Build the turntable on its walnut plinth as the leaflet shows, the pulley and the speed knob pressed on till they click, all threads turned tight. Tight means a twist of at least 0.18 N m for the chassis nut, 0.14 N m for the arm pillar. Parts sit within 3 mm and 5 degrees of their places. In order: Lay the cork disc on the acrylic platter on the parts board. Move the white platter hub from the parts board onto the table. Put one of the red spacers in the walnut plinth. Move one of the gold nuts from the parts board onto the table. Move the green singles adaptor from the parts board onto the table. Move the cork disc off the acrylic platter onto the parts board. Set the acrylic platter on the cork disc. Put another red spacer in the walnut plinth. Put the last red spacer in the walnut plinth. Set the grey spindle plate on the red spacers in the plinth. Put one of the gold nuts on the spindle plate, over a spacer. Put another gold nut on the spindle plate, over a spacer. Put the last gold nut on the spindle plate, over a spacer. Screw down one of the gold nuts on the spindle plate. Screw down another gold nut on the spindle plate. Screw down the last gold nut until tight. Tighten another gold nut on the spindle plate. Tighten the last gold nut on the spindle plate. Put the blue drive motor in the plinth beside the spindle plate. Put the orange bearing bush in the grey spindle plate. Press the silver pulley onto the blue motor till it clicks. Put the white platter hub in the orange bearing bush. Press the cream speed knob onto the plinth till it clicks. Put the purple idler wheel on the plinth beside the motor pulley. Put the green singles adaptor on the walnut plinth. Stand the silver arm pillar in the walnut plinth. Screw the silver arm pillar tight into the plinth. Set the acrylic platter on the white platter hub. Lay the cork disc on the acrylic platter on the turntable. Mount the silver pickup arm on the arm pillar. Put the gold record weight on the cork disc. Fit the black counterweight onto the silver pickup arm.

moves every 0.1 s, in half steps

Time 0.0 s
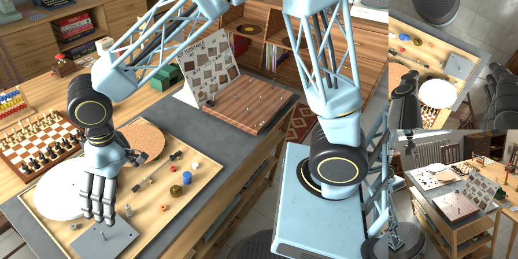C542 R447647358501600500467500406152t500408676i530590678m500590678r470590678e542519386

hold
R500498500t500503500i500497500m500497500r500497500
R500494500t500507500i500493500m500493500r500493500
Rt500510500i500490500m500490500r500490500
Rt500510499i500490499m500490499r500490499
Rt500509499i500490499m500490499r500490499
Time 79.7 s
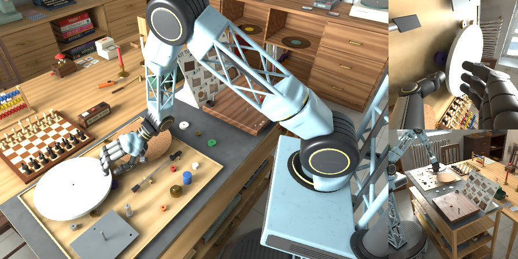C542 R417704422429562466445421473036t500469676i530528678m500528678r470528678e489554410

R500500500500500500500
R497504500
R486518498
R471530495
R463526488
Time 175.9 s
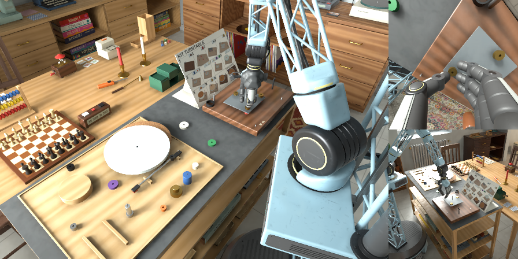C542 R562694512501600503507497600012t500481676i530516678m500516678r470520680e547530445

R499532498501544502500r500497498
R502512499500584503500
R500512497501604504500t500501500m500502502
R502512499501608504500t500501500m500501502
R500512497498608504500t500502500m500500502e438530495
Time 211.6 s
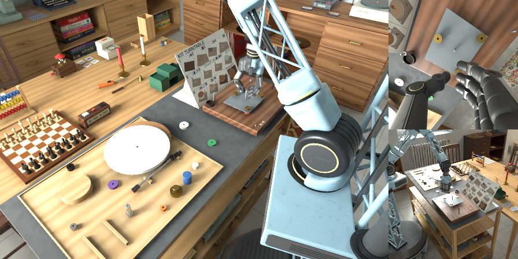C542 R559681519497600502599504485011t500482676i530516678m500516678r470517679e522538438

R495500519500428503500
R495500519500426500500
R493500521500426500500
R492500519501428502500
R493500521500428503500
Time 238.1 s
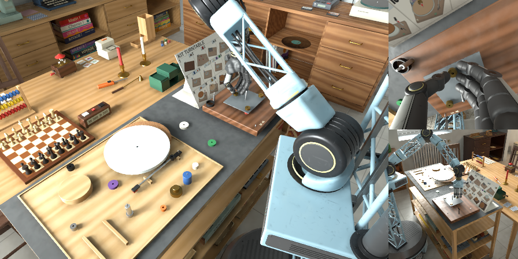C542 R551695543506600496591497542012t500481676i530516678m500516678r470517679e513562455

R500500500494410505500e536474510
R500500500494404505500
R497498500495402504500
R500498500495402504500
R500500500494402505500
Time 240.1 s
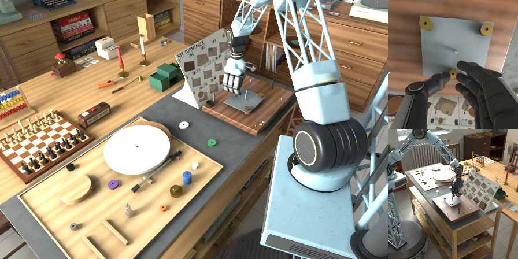C542 R551695542506600496446500416012t500481676i530516678m500516678r470517679e563543466

R502504499495414504500
R501516502497454502500
R498522501498502501500e492512509
R499514498502554499500
R499510498506590498500m500500502
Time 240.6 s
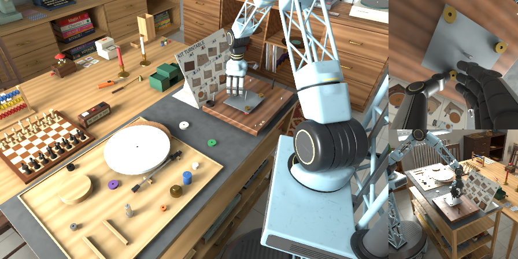C542 R551697542506600495474497403012t500481676i530516678m500517677r470517679e566545468

R500508500506604495500m500499502
R499508498506606495500m500498502
R500508500506606495500
R500508500506606495500t500501500m500498501
R500508500505606493500t500502500m500498500e439514490
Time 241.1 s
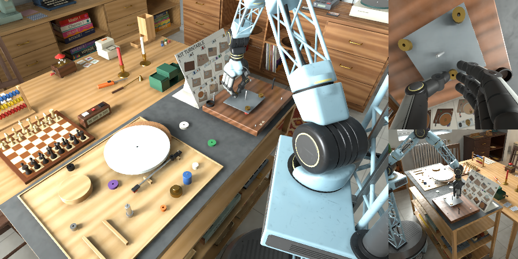C542 R551697542505600496404504472013t500480676i530516678m500517679r470517679e554545465

R501508502505604493500e437516491
R503508500506604495500t500502499m500500498e441518490
R503508500506606495500t500503499m500501498
R502508499506606495500t500504498
R500506500506604495500m500498499
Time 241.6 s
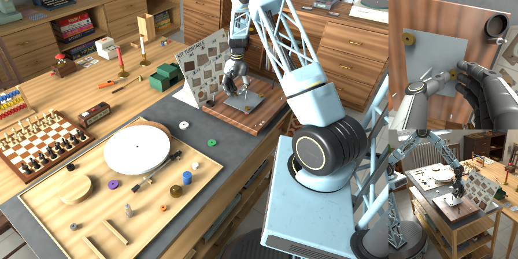C542 R551698543506600496416507554014t500481676i530516678m500518677r470517679e539549462

R500506500506604495500m500496500
R500506500506604495500m500494501
R500506500505602496500
R500506500505600496500t500500501m500498500e445530492
R502506499506600495500m500497499
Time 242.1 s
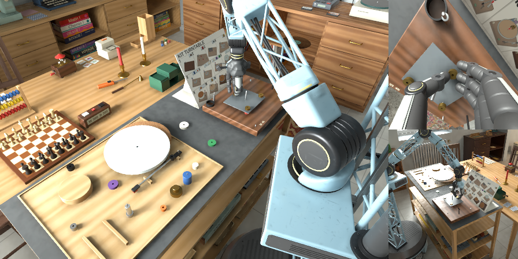C542 R551698543505600495494505600013t500481675i530516678m500518679r470517679e527555460

R499506498506602495500t500501501
R500506497506602495500t500502501m500496498
R500508500506600495500t500503501m500495498
R499508498506598495500t500504500m500494498
R500506500505594496500e455540492
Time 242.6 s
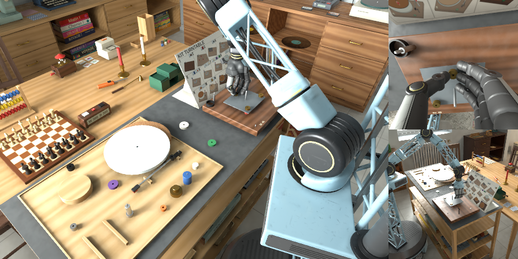C542 R551697542505600495580498560012t500481677i530516678m500517678r470517679e515562457

R501500502503566498500
R500488500
R503488500500476500500t500499499m500501501
R500492500497432502500t500498498m500504501
R498496501495410504500t500498499m500504501
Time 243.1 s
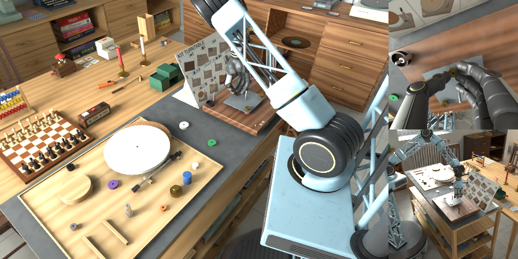C542 R551696542505600495583498556010t500482676i530516678m500515678r470517679e514562456

R498498501495404504500t500499500
R500498500495412504500m500499500e533476507
R500500500497446502500m500499500
hold
hold
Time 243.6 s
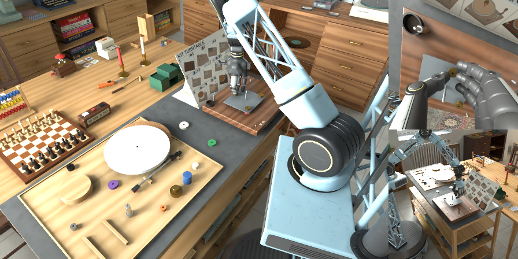C542 R551695543506600495537502593012t500481676i530516678m500516678r470517679e521556457

R499498498500494500500
R499500498498460501500
R500500500495424504500
R501500502494406505500
R500498500494402505500
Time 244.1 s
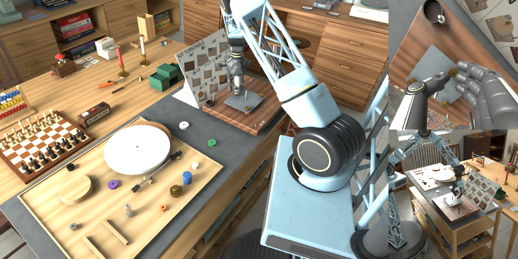C542 R551696543506600495492505600012t500481676i530516678m500516678r470517679e528553459

R499498498495402504500
R499498498495400504500e542480508
R500500500494398505500
R500500500494398505500
R500498500494398505500
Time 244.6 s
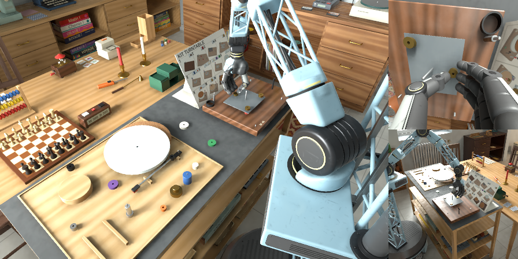C542 R551696543506600496420507560012t500481676i530516678m500516678r470517679e541547462

R500500497494398505500
R500500500494398505500
R502500499495400504500e545490508
R500498500495400504500
R499500498494398505500
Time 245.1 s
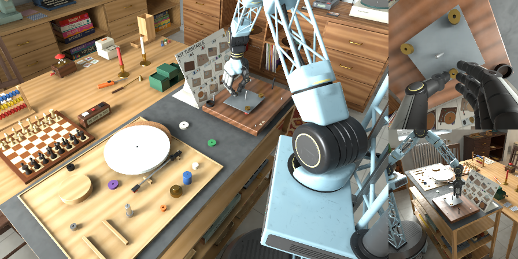C542 R551696542506600496408504461012t500481676i530516678m500516678r470517679e554544464

R503498500494398505500
R503500500494398505500
R499498498494398505500e546498510
R500504500495410504500
R500514500497448502500
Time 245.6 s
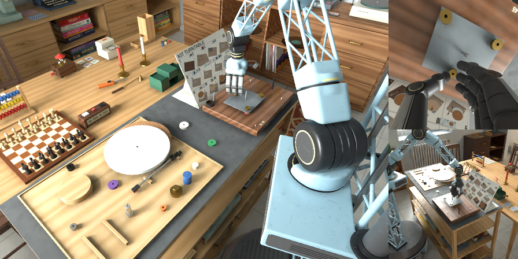C542 R551696542506600496476497403012t500481676i530516678m500516678r470517679e567543467

R500520500498496501500
R500514500503550498500
R499508498505588496500
R497508500506602495500m500500501
R498508501506606495500t500501500
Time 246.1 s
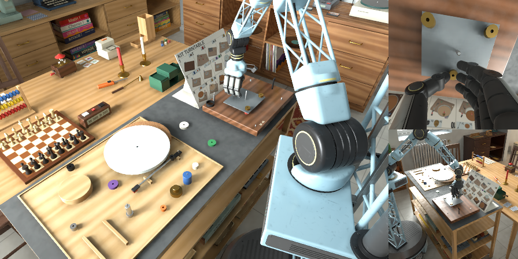C542 R551698542506600495444499417013t500481676i530516678m500517678r470517679e561545467

R500508500506606495500m500499501e440508489
R500508500506606495500t500502500m500498501
R500506500506604495500m500496501
R500506500506604495500
R500506500506606495500
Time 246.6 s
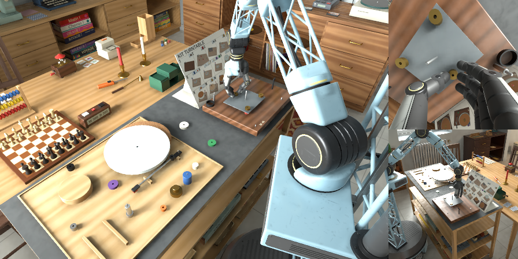C542 R551698542505600496400506507015t500481676i530516678m500519680r470517679e547547464

R500506500506606495500
R502506499506604495500e441522490
R502506499505604493500
R502506499506606495500
R502508499506604495500
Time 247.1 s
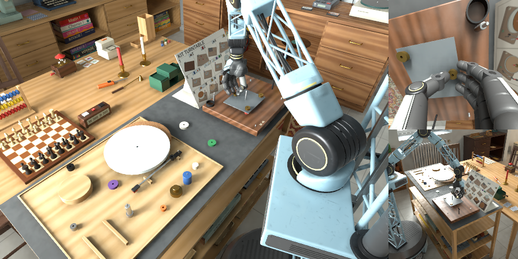C542 R551698543506600496449507585015t500480676i530516678m500518680r470517679e533551461

R502506499505602496500t500501499m500499498
R502506499505600496500t500502499m500500498
R502508499506600495500t500503498m500501498e447532491
R500506500506600495500t500504499m500498498e443536489
R499506498506600495500t500504499m500494497
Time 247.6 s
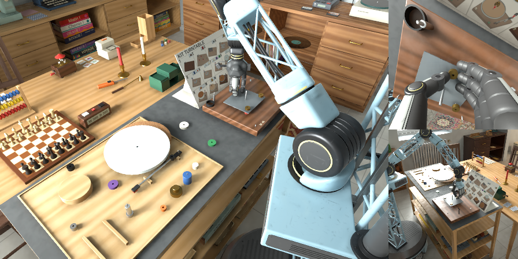C542 R551698542506600495536503593016t500481675i530516678m500521679r470517679e521558459

R500504500506600495500m500490497
R501504502506600495500
R498506501506596495500t500500501m500496501
R498498501505568496500m500496501
R500488503503530498500t500501501m500496501
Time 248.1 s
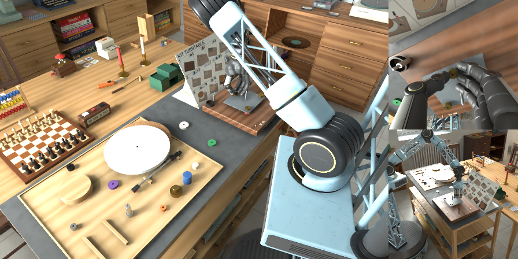C542 R551697542505600495593497538014t500480676i530516678m500518679r470517679e511565456

R501486502500482500500t500502501m500495500e502492496
R500490500497436502500t500503500m500498499e521478501
R498498501495412504500t500501499m500501499e535470506
R501498502494406505500t500500499m500503499
R500498500494404505500m500503500
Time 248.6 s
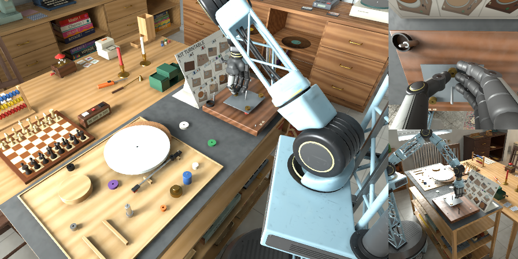C542 R551696543506600495560500580009t500482676i530516678m500515678r470517679e518559457

R499498498495402504500t500499500
R499500498495402504500e539474508
R497500500494402505500
R498500501494400505500
R501498502495416504500
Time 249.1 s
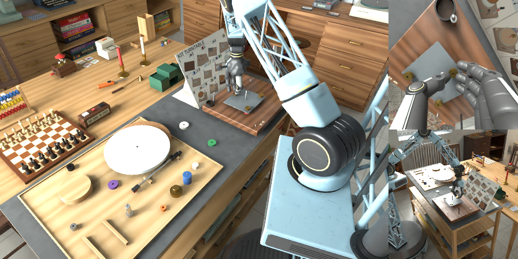C542 R551696543506600495473506596011t500482676i530516678m500516678r470517679e530552459

R500498500497454502500
hold
hold
hold
R502500499498460501500
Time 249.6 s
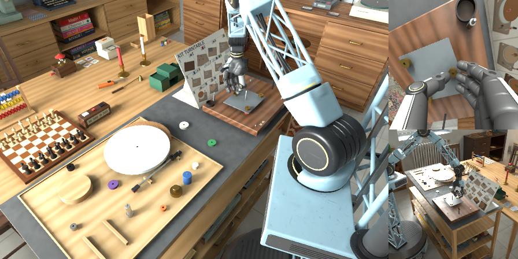C542 R551695543506600495454507589011t500482676i530516678m500516678r470517679e533550460

R500500497495420504500e533486507
R502508499495430504500
R500518500
R498520501502524499500
R502512499505570496500m500502502
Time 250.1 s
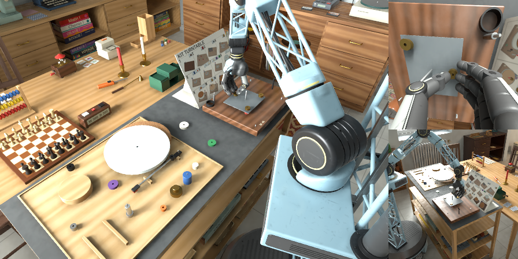C542 R551697543506600496426507567009t500482676i530516678m500514676r470517679e537550462

R502510499505594496500t500499500m500504503
R502510499505602496500m500504503
R502508499506602495500t500499500m500503502
R498508497506602495500m500499500e443532489
R496506498506602495500t500499501m500497499e443536489
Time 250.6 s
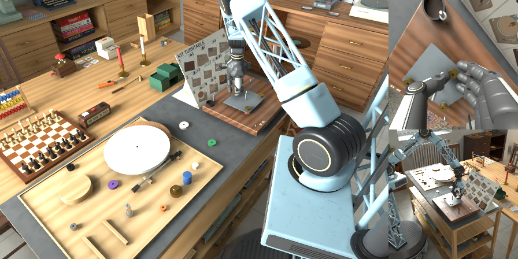C542 R552698543506600495506504600016t500481676i530516678m500520680r470517679e525556459

R500506500506602495500m500495497
R500504500506600495500t500502501m500493497
R497506500506598495500t500505500m500492496
R497506502506598495500t500508499m500491496
R500500500506592495500t500510497m500489496e458534492
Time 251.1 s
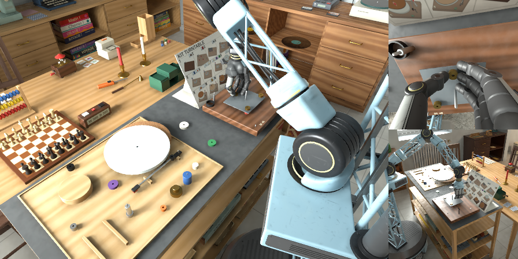C542 R551698542506600495582498557017t500478678i530516678m500519678r470517679e514563457

R500480500503560498500t500513495
R501464502502524499500
R501470502t500498500m500503502
Rm500507503
hold
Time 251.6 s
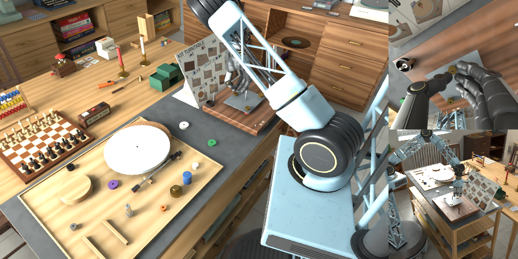C542 R551693542506600495594496534007t500485675i530516678m500515678r470517679e511563454

R500500500
R503492498501498502500
R516466498501486502500
R535444496502470503500e530454487
R554454491502454506500
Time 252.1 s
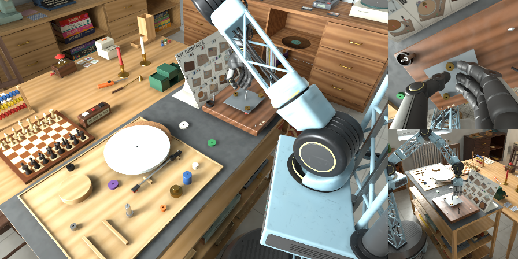C542 R555687542505600497590497544011t500482676i530516678m500516678r470517679e514558453

R564484488502442506500
R571502490502436506500
R573504489501436507500
R571502487501436507500
R570506488499438506500
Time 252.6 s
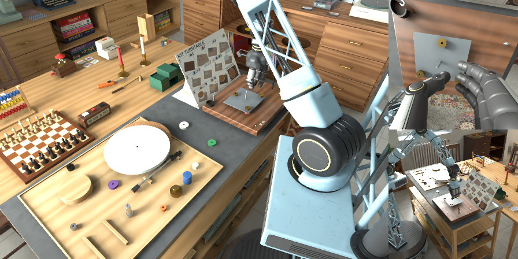C542 R573685539499600499552501586012t500482676i530516678m500516678r470517679e534546456

R559526491499446506500
R548544493501458504500e549508533
R528534496500476503500
R509512498
hold
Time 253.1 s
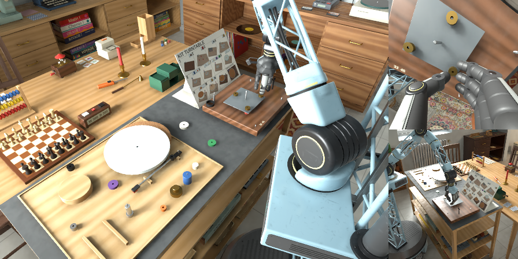C542 R583692538496600498522502597012t500482676i530516678m500516678r470517679e545546462

hold
R499522498
R498540497500508500500
R499534498499540498500
R500514500499576498500
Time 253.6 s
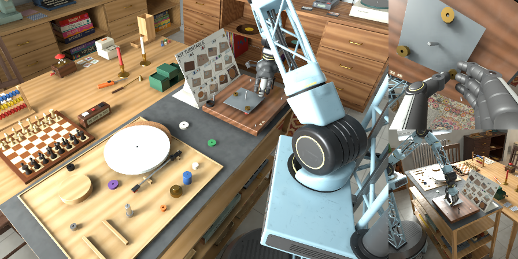C542 R583696538496600499528502596010t500481676i530516678m500515677r470517679e543549464

R498512497496594498500m500503503
R499508498496598498500e451534503
R499508498497596500500e451536503
R499508498497594500500m500498500
R500508500497592500500t500501500m500494498
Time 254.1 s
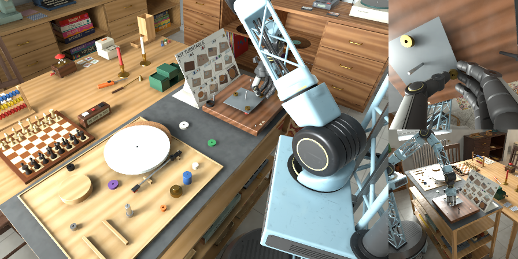C542 R583697537496600499590504543016t500481676i530516678m500520680r470517679e532557465

R500506500496592498500m500492497
R500506500496592498500
R497506500498592497500e459536499
R499506498499592498500
R500506500499592498500e463538501
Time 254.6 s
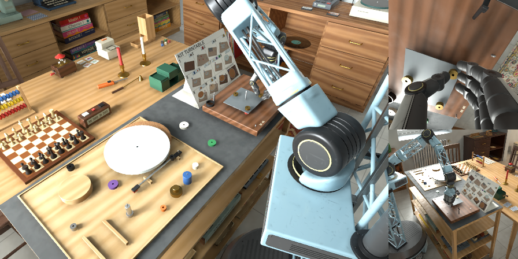C542 R583697537496600499589503454015t500481676i530516678m500519679r470517679e523564464

R500506500496592498500
R500506500496590498500
R500506500496588498500
R500498500497566500500e476528499
R500488500499532498500
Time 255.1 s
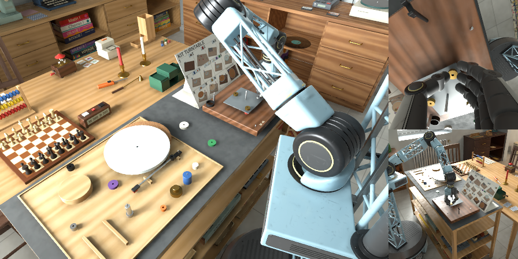C542 R583697537496600499536501407015t500480676i530516678m500518679r470517679e515572464

R500486500500486500500
R502488499500442500500m500501499
R500496500503418500500m500503500
R500500500503412500500t500499500m500503501e527470499
R500498500503412500500
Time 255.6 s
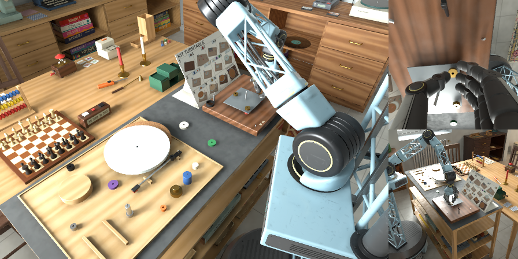C542 R583695537497600499573502431011t500482676i530516678m500516678r470517679e520566463

R501498502503412500500
R501498502501412502500e531470501
R500500500501410502500
R498500501504410502500
R500498500504408502500e534470498
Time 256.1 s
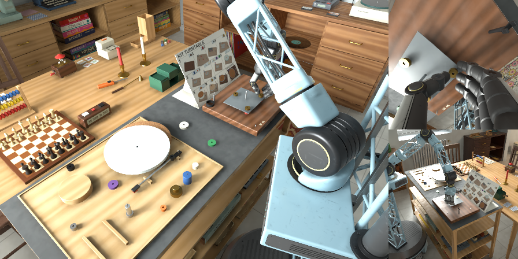C542 R583695537497600499600504507012t500481676i530516678m500517678r470517679e529557464

R500498500503408500500
R498500501503408500500
R500500500503408500500
R502498499504406502500
R500498500501404502500e543476499
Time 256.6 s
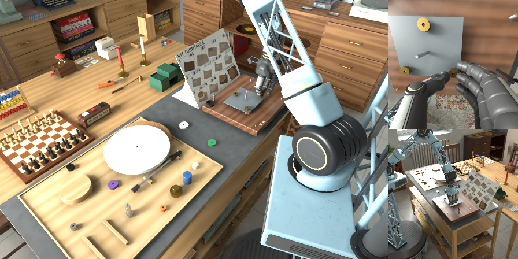C542 R583695537497600499559503581012t500481676i530516678m500517678r470517679e540550463

R498498501501404502500
R498500501503404500500
R500498500504404502500
R499500498504402502500e546480500
R499500498503400500500
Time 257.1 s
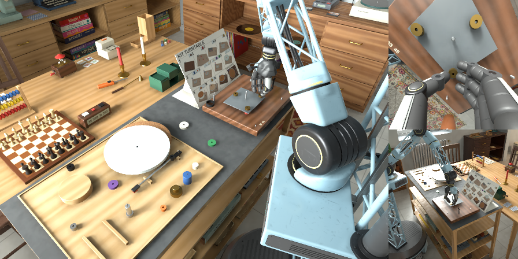C542 R583695537497600499473500596012t500481676i530516678m500517678r470517679e552544463

R499500498503398500500
R500498500501400502500
R502498499504400502500
R499500498504400502500
R500498500503398500500e546490500
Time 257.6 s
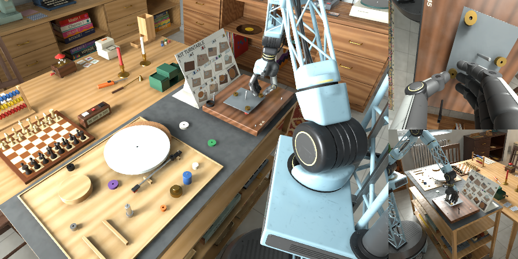C542 R582695537497600499406498535012t500481676i530516678m500517678r470517679e566539463

R500500500503396500500
R499500498503394500500
R502498499504394502500
R502498499502396503500e551496500
R502500499501396502500
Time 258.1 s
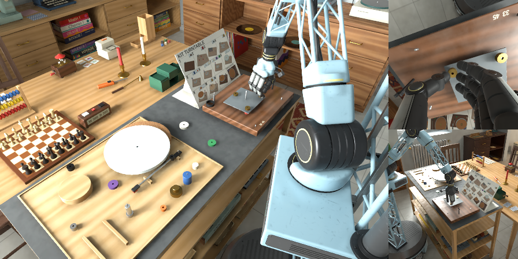C542 R583695537497600499418497442012t500481676i530516678m500517678r470517679e579537463

R500500500503396500500
R500500500504396502500
R502508499504426502500
R502520499501468502500
R497520500500516500500e511512511
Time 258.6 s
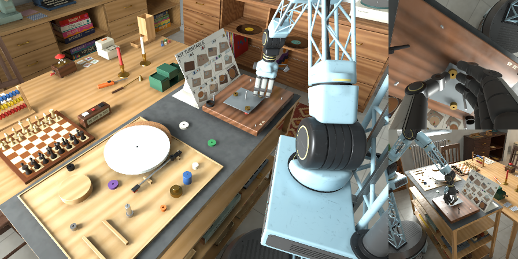C542 R583697537497600499478498403012t500481676i530516678m500517678r470517679e590538464

R498510501499552498500
R499508498497570500500t500500501
R499508498497554500500m500498499
R499506498498526501500m500497499
Rt500502502m500495499
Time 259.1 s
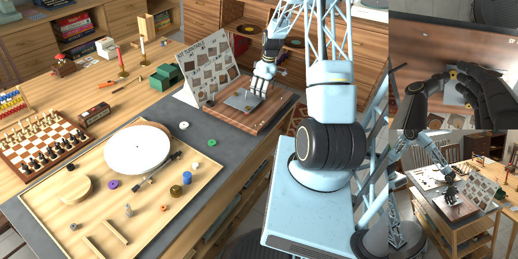C542 R583697537497600499441498419014t500481676i530516678m500518678r470517679e587539464

Rm500494499
R500508497499502498500t500502501m500493498
R500508497497532500500
R499510498497574500500
R499510498496600501500
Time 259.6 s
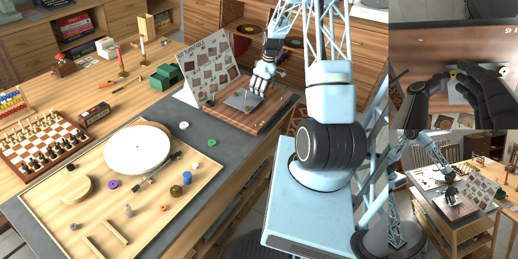C542 R583697537497600500423497436011t500482677i530516678m500516678r470517679e583538464

R498510497494608499500t500499498m500501500
R499510498494610499500t500499497e438510505
R499510498496610498500t500499496m500502501e435512505
R499508498496608498500m500502502e440514504
R499506498494608499500t500501499e442514505
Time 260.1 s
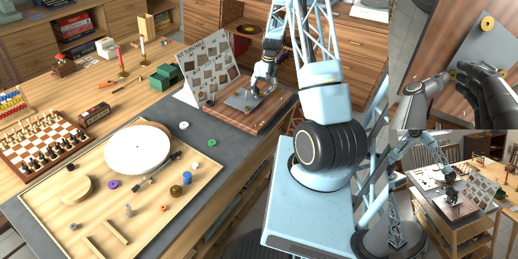C542 R583697537497600499404497528014t500480674i530516678m500518678r470517679e569540464

R499506498497608500500t500503501m500501502
R500504500497606500500
R499504498496604498500t500502504m500495498
R500504500496604498500t500503504
R498504501497604500500m500492497e443524502
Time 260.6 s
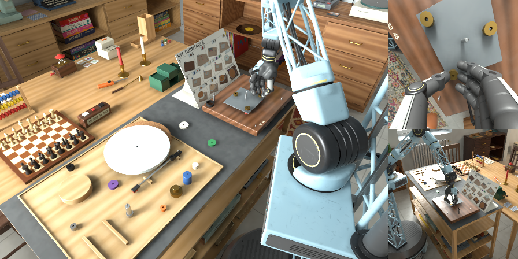C542 R583697537497600499468500595015t500481676i530516678m500520679r470517679e555544465

R500508500497602500500t500503502m500491496
R498510501497600500500t500502500m500490496
R498510501498598497500t500501498m500489496
R500510500498598497500
R499510498497598500500t500500498m500501501
